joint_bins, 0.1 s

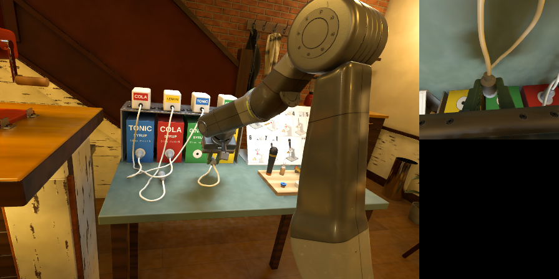R joints -12 24 94 -17 35 31, 608 14 78, 49 -7 -87, 13 99 -1, 23. Torso joints 323. Base. Camera -80 311 411, 88 -35 -32, -33 -94 11

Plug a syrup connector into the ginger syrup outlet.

127 136 120 127 128 130 1 128 128 128 128
